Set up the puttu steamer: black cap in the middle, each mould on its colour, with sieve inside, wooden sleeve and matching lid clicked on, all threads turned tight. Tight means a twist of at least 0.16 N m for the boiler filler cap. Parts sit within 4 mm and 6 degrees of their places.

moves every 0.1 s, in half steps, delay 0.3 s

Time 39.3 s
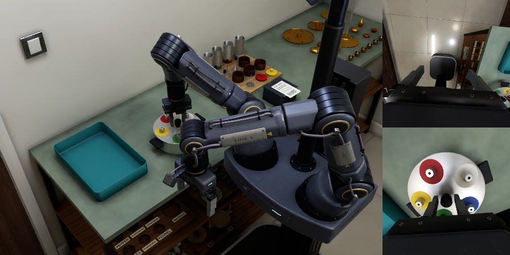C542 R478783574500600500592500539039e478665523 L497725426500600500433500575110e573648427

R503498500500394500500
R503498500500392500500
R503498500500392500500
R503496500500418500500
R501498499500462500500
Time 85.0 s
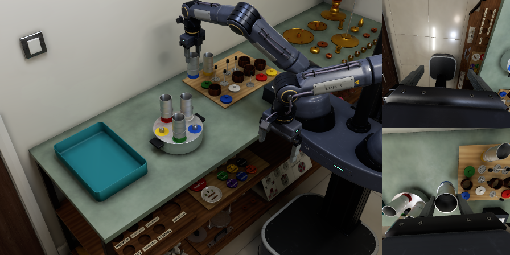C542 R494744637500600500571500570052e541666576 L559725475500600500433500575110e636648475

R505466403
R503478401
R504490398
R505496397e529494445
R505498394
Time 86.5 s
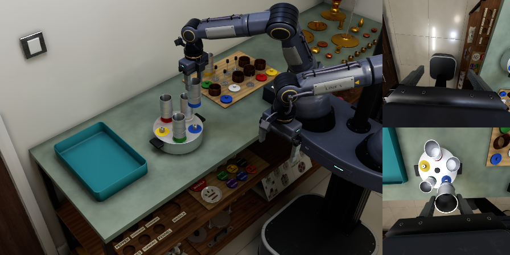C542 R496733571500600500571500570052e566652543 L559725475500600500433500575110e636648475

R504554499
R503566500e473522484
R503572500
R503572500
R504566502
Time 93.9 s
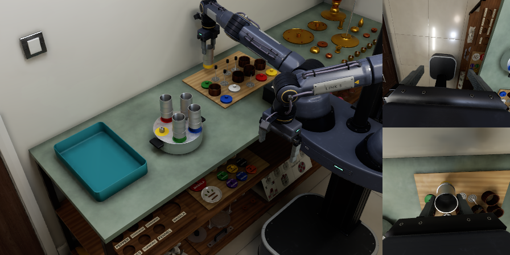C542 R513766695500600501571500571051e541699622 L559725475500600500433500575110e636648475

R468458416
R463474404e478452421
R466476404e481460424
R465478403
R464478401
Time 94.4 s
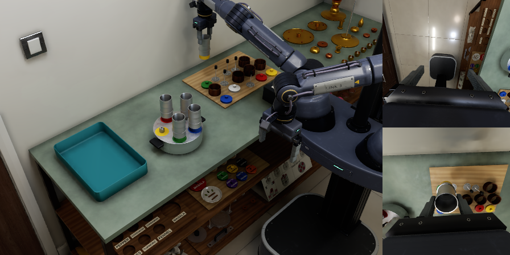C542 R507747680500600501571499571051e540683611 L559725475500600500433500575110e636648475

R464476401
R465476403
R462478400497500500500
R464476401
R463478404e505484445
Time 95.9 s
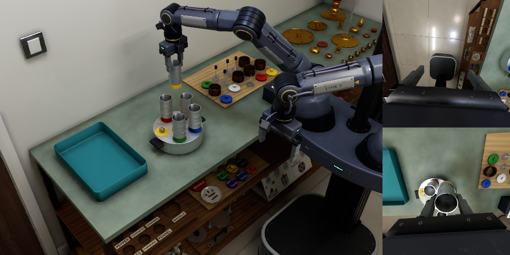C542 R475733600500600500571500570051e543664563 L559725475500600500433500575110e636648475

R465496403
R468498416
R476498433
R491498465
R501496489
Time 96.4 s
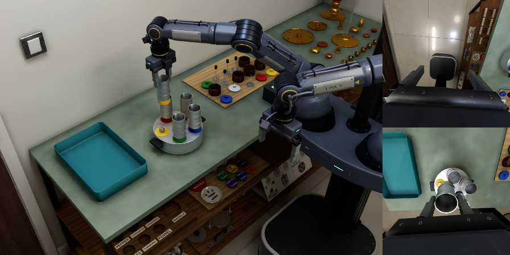C542 R464733574500600500571500571051e540669552 L559725475500600500433500575110e636648475

R503496500
hold
R503502500
R503522503
R503544503e492518485
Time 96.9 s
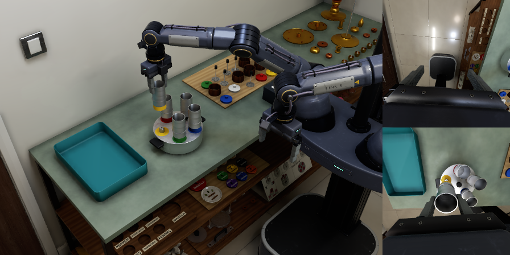C542 R462733567500600500571500570051e538672550 L559725475500600500433500575110e636648475

R503560503
R503570500
R504574499
R503570500
R504556502
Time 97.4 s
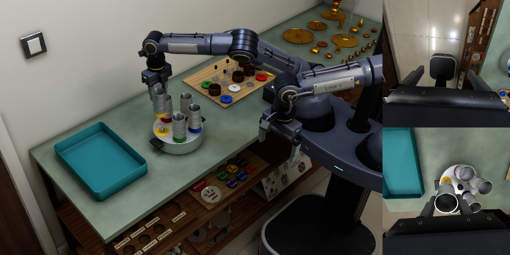C542 R461744568500600500571500571051e537675547 L559725475500600500433500575110e636648475

R504542502
R503528500
R503522500
R503520500
R503516500
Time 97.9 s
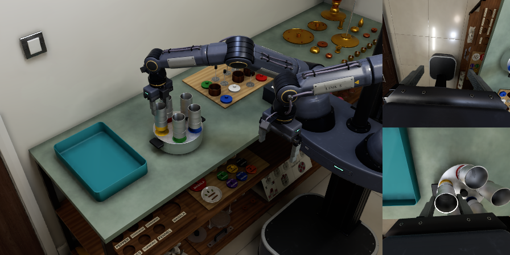C542 R462761568500600500571500570051e534680545 L559725475500600500433500575110e636648475

R503508500
R503500500501500501500
hold
hold
R501500501500500500511
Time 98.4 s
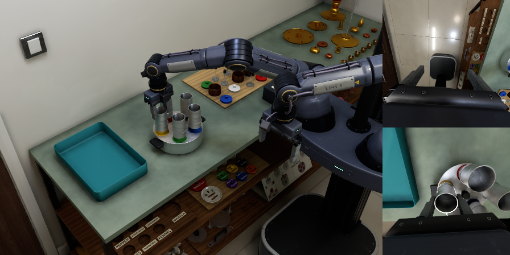C542 R462765567500600500571500571051e533682545 L559725475500600500433500575110e636648475

hold
hold
hold
hold
hold
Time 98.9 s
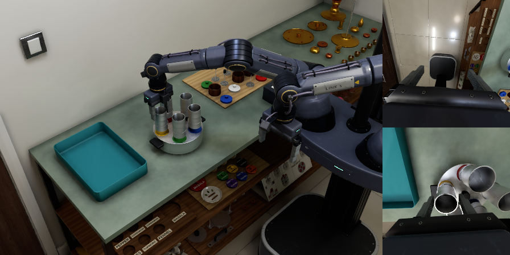C542 R461766568500600500571500570062e533683545 L559725475500600500433500575110e636648475

hold
R503468500
R505438503500500500497
R516426524e518468508
R528436547
R542462572500500500496
R550492587500500500493
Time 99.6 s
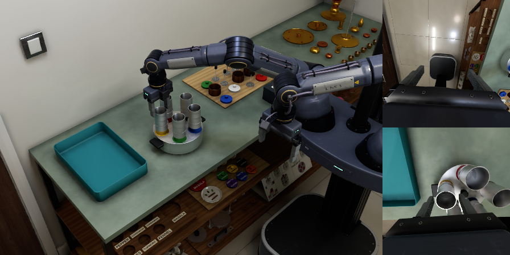C542 R462759568500600500571500570062e534679546 L559725475500600500433500575110e636648475

R552508593
R552510595500500500496e506484534
R552508595e504488534
R554508594501500499497
R552510593
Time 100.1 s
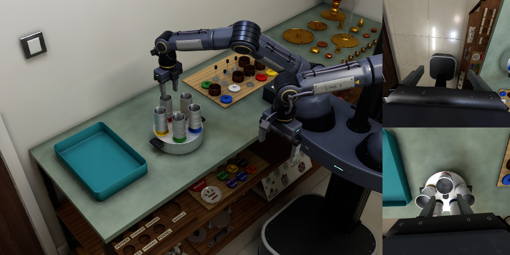C542 R472752587500600500571500570052e539670553 L559725475500600500433500575110e636648475

R552512593
R552516593
R552522593501500501497
R551526591e489514547
R550524590500500500500e486520547
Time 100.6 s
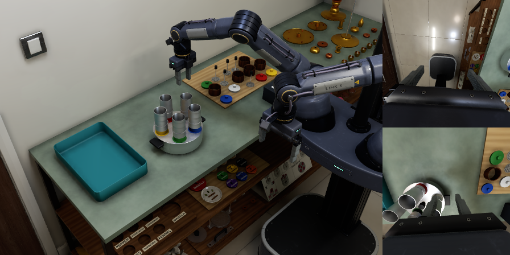C542 R486755613500600500571500571045e540667565 L559725475500600500433500575110e636648475

R551524591e487522554
R551524591500500500496e489524557
R551524591e491526559
R551524591e490530562
R551526594e493534565
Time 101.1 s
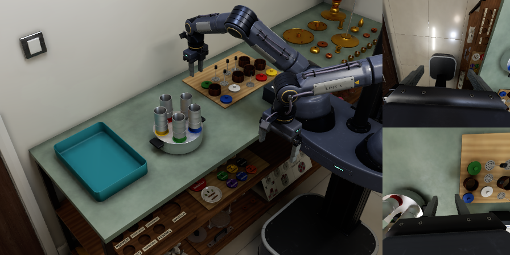C542 R499762639500600500571500571042e537670579 L559725475500600500433500575110e636648475

R551526594501500501497e497538566
R551526591
R550524587
R543520576
R534514560
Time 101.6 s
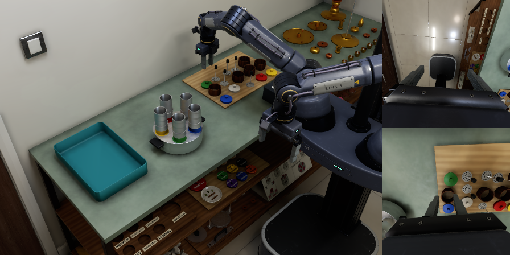C542 R512770664500600500571500571035e536679596 L559725475500600500433500575110e636648475

R521508532
R508502509
hold
hold
R503518500
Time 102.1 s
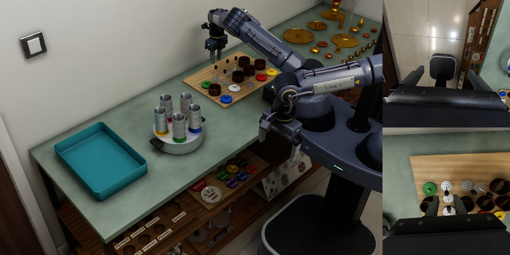C542 R522775682500600500571500571035e538687611 L559725475500600500433500575110e636648475

R504538499
R504542499
R503530500
R503516500
R501504499
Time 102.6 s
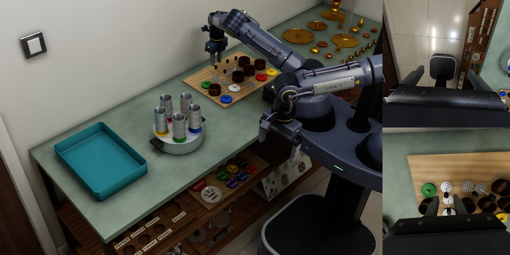C542 R522780682500600500571500571035e537689611 L559725475500600500433500575110e636648475

hold
hold
R503498500500500500465
hold
hold
hold
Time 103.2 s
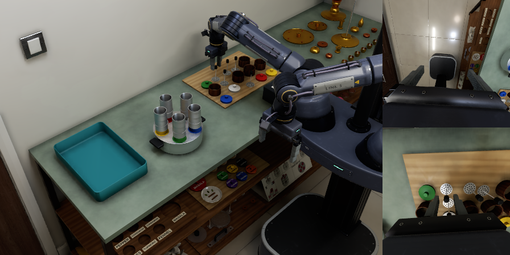C542 R522784682500600500571500571035e537692612 L559725475500600500433500575110e636648475

hold
hold
R501494499
R501468499e500490494
R503436500e505474488
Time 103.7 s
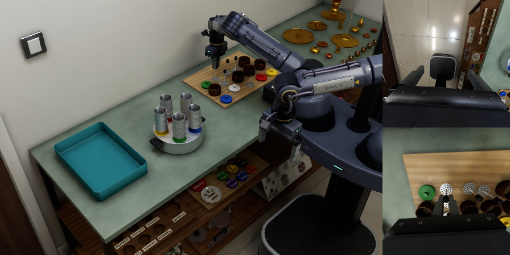C542 R522784682500600500571500571012e537692612 L559725475500600500433500575110e636648475

R504408499e512460487
R502394496
R493394483
R482406465
R464434438
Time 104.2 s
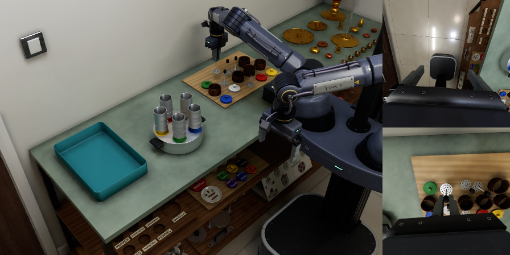C542 R522769681500600501571500571012e538686610 L559725475500600500433500575110e636648475

R451462418
R448476407e496470435
R446476406e498472435
R446476406e501476441
R446476406
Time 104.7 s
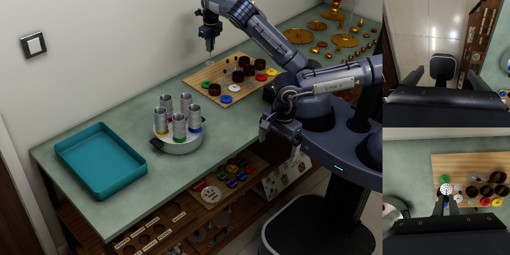C542 R513751666500600501571500571012e541672598 L559725475500600500433500575110e636648475

R446478406
R445476404
R448476407
R448476407e497498452
R446476406
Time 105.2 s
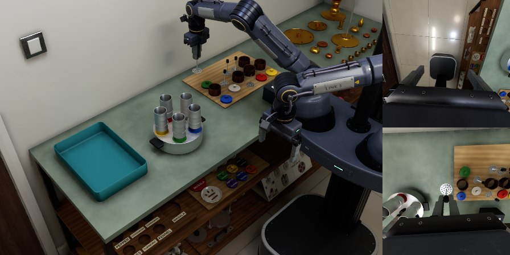C542 R497745640500600501571500571012e542665581 L559725475500600500433500575110e636648475

R446478406
R446478406
R446478406
R446478406
R448478407e482524465
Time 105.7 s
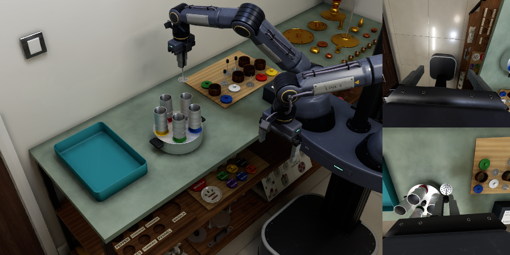C542 R482739615500600501571500571012e543664568 L559725475500600500433500575110e636648475

R457482421e481526472
R464486435e483524481
R482490465
hold
R503496500
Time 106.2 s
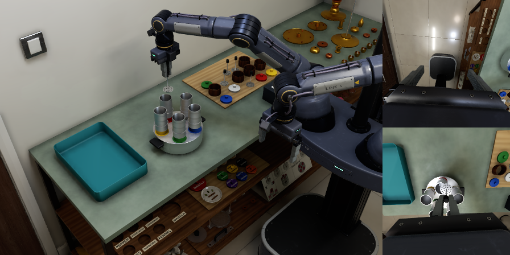C542 R467734591500600501571499571012e539668559 L559725475500600500433500575110e636648475

R503498500
R503502500
R504522499
R504542499
R503550500
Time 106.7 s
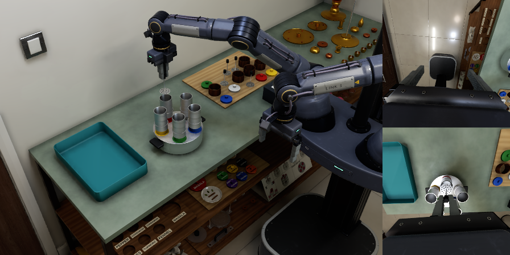C542 R466734588500600500571500571012e538670558 L559725475500600500433500575110e636648475

R503548503
R503558500
R503570500
R503572500
R503562500e482528492
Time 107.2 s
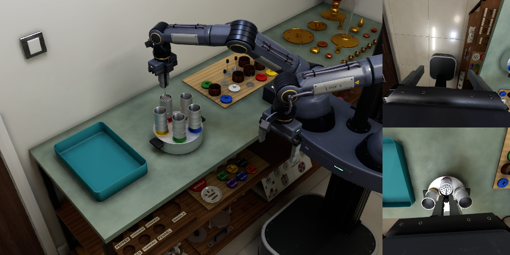C542 R466746588500600500571500571012e537672557 L559725475500600500433500575110e636648475

R504544499e486522491
R504526499e490516495
R503510500
hold
hold
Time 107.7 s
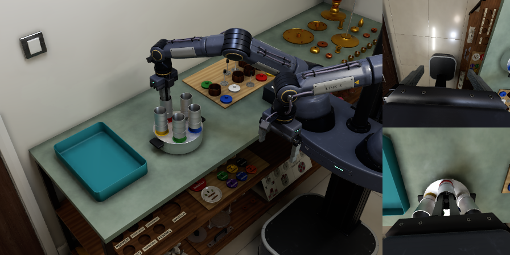C542 R466762588500600500571500571012e533678555 L559725475500600500433500575110e636648475

hold
R503500500500500500510
R503500500500500500507
hold
hold
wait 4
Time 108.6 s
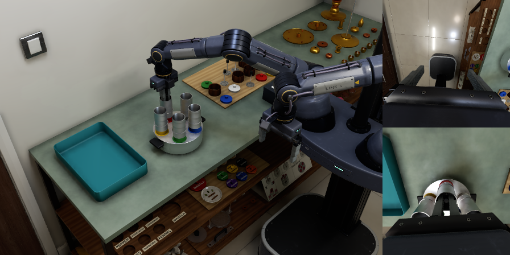C542 R466763588500600500571500571012e532679555 L559725475500600500433500575110e636648475

hold
hold
R503468500
R507442505
R522440528
R539454553500500500503
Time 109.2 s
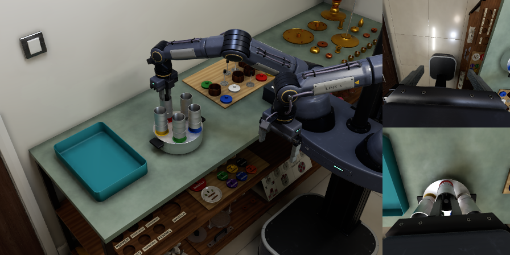C542 R466763588500600500571500571019e532679555 L559725475500600500433500575110e636648475

R551482573500500500503
R557506583e508482530
R558518584e502490530
R563518586e502490536
R563518586
